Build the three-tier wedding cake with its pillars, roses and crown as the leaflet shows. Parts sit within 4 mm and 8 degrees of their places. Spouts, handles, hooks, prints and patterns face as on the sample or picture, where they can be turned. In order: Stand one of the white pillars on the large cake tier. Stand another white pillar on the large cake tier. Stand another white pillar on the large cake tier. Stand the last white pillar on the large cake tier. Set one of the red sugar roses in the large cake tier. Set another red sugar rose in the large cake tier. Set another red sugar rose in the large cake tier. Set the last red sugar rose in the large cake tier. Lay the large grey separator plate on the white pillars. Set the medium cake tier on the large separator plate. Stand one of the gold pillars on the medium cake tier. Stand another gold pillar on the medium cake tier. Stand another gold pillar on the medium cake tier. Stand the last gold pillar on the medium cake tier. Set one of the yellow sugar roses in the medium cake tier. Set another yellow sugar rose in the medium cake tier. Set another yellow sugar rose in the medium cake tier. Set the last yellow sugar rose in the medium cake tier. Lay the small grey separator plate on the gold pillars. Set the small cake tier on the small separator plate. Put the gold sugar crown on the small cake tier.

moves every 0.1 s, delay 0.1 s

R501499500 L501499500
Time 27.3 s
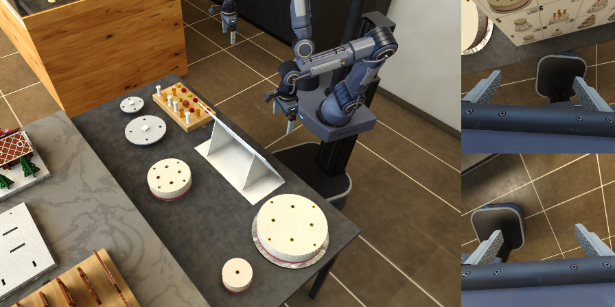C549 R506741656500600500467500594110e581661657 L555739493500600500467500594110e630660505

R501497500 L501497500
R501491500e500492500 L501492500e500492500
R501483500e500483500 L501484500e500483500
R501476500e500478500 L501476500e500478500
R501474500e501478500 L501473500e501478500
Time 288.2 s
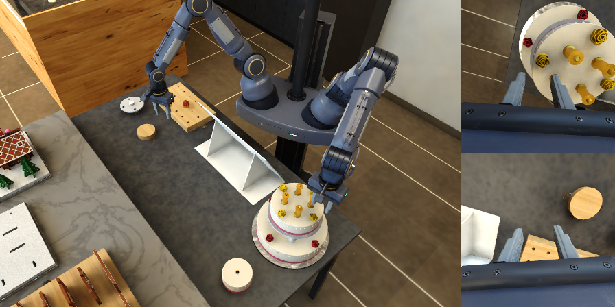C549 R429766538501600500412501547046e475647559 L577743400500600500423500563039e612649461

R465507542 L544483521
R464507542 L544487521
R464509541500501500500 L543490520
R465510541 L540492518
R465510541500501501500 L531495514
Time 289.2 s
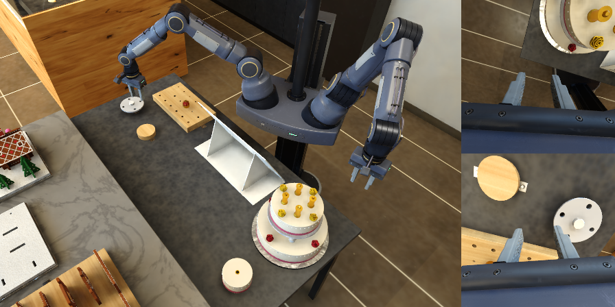C549 R392777583501600500414501551046e454673573 L608733413500600500423500563039e631639480

R470524535500501501500
R474528530
R484525520500501501500
R492518510
R497508503
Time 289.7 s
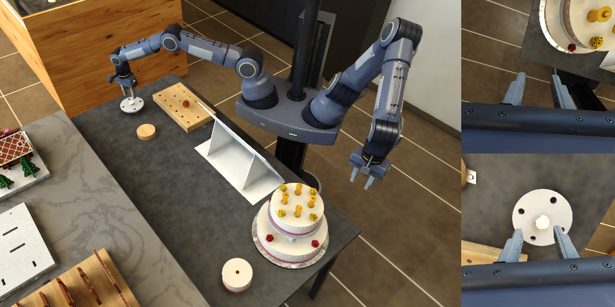C549 R378791600501600499415501552046e446698581 L608733413500600500423500563039e631639479

hold
hold
hold
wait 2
L503499500
hold
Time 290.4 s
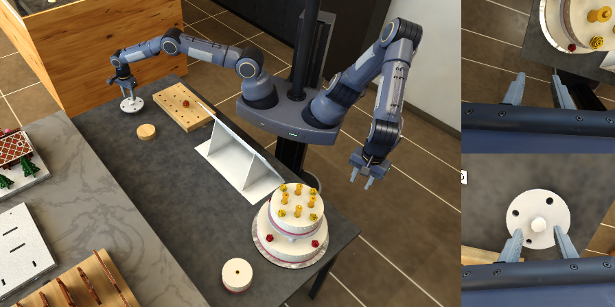C549 R377793600500600500415500552046e446701581 L608733413500600500423500563039e631639479

hold
hold
R501504500
R500509499
R500515498
R501519498501501500500
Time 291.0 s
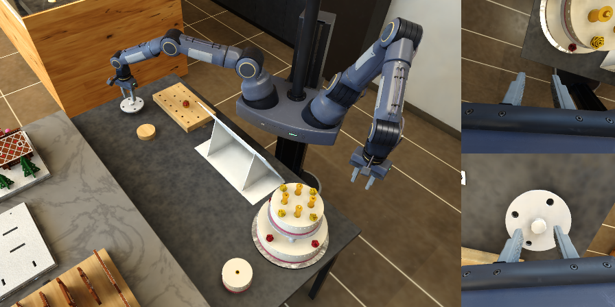C549 R377795600500600500415500552046e445703581 L609733413500600500423500563039e631639479

R501517500
R501512501500500500500
R501505501
R501501500
hold
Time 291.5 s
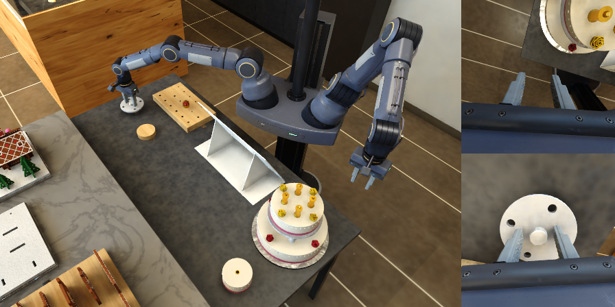C549 R376803600500600500415500553046e444710581 L609733413500600500423500563039e631639479

R502499500500500500460
R501499500500500500460
R501498501500500500460
R501499501500500500462
hold
hold
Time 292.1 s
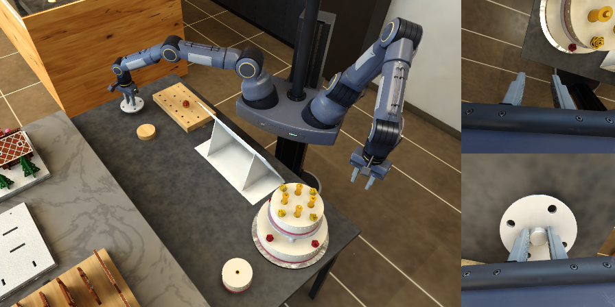C549 R376803600500600500415500553026e444710581 L609733413500600500423500563039e631639479

R501494500 L502498503
R502487499 L504494507
R506476492500501500500 L507487512
R513466481500502500500 L510480519
R520464470500503500500 L511479520
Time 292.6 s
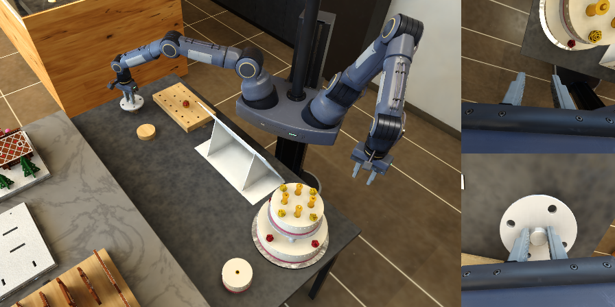C549 R378796597500600500416500554026e445704580 L610729417500600500423500563039e633638483

R526467464500503500500 L509484515
R529471459500503500500 L505490509
R530474459500504500500 L502496504
R530477458500504499500
R532478458499504499500
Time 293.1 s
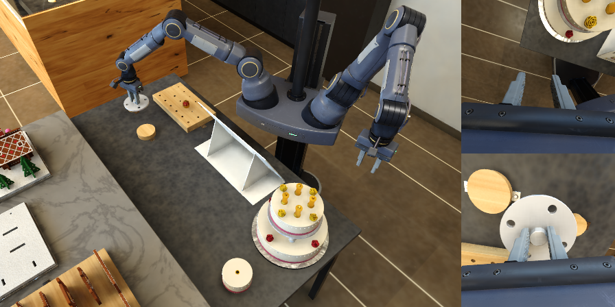C549 R391781576499600501419499559026e452676570 L613723422500600500423500563039e637636491

R532479459499504500500
R533479458500504500500
R534480457500503500500
R534481457500503499500
R534482459500504499500
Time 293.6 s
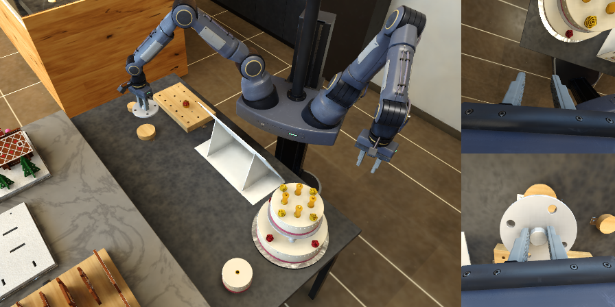C549 R407770553499600500424499564026e463659560 L613723422500600500423500563039e637636491

R534483460500504500500
R534483460500504500500
R536483459500504500500
R537484459499503499500
R537485460499503499500
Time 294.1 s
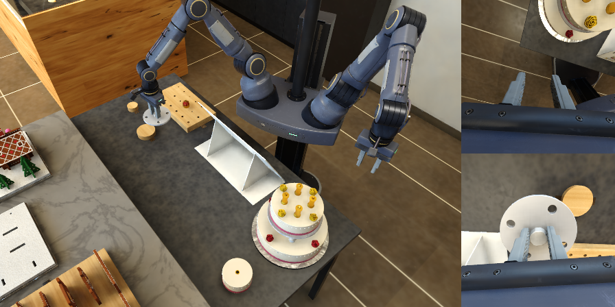C549 R425762530500600501428499570026e474648554 L613723422500600500423500563039e637636491

R536485461500504500500
R538485460500504500500
R538485461500504500500
R538486462500504500500
R540486461500504499500
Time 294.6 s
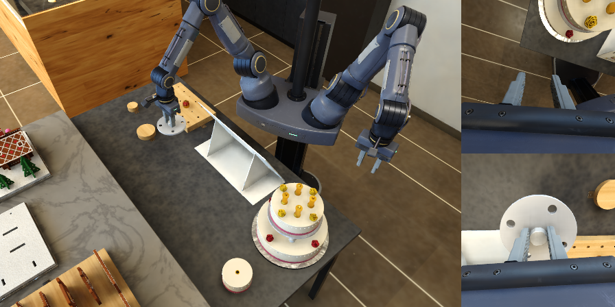C549 R444754508500600501433499575026e483642550 L613723422500600500423500563039e637636491

R539487462499504499500
R540487462499504500500
R541488463500504500500
R541488464500504500500
R541488464500504500500
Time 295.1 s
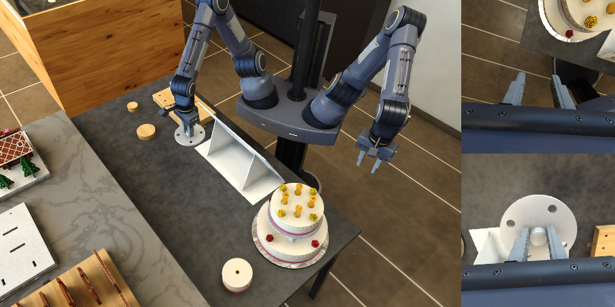C549 R464748487500600501439499579026e489640544 L613723422500600500423500563039e637636491

R542488464500504499500
R543489464499504499500
R541489466499504500500
R543489466500503500500
R544490466500503500500
